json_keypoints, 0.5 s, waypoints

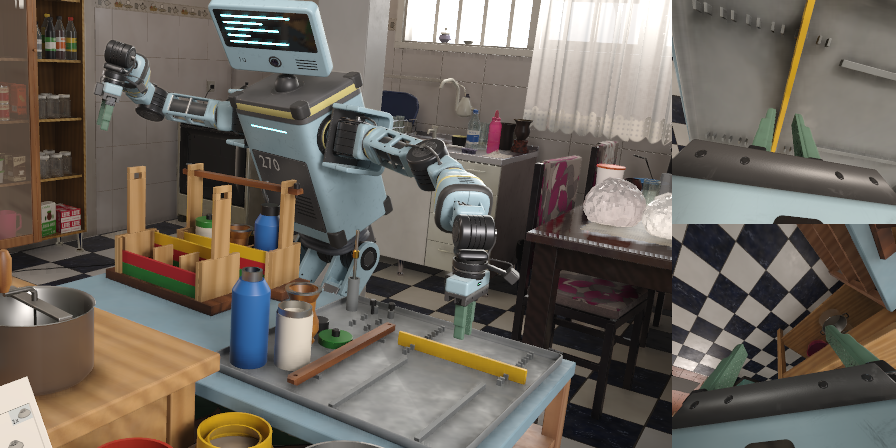R 490 -369 1136, 23 -8 -97, 33 94 0, 110. L 267 836 857, -1 0 -100, 97 24 -1, 24. Base. Camera 1411 1678 1397, -66 -72 -23, -75 66 7
{"right": {"points": [463.1, -359.5, 1252.4, 469.0, -430.0, 1135.7, 511.9, -307.3, 1136.2]}, "left": {"points": [267.9, 835.6, 977.3, 287.9, 841.4, 857.1, 245.1, 830.8, 857.6]}, "base": [0.0, 0.0, 0.000]}

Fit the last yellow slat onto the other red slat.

{"right": {"points": [463.2, -359.3, 1252.1, 469.1, -429.8, 1135.4, 512.0, -307.1, 1135.9]}, "left": {"points": [268.9, 834.5, 933.8, 288.8, 840.2, 813.5, 245.9, 829.7, 814.0]}}
